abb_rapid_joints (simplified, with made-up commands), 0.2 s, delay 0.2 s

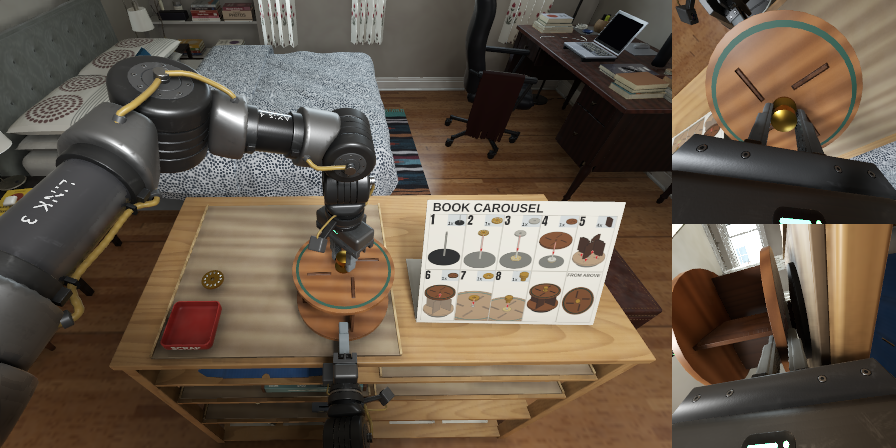R joints 4 -4 -72 67 64 5 -73, 458 36 43, 99 14 -1, -1 0 -100, 12. L joints 95 3 -111 82 -70 8 130, 544 48 189, 0 0 -100, 63 77 0, 31. Torso joints 929. Camera 130 10 736, 68 9 -73, 13 -99 0
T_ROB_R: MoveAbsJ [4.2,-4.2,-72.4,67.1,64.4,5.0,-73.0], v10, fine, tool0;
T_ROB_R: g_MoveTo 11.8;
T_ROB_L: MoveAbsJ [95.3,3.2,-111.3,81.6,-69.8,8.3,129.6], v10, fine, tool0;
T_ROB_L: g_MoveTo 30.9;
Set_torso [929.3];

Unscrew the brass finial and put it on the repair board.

T_ROB_R: MoveAbsJ [4.1,-4.4,-72.3,66.4,64.6,6.0,-72.5], v20, fine, tool0;
T_ROB_R: g_MoveTo 0.0;
T_ROB_L: MoveAbsJ [94.1,3.6,-109.3,81.4,-71.7,6.8,154.9], v40, fine, tool0;
T_ROB_L: g_MoveTo 44.7;
Set_torso [930.5];
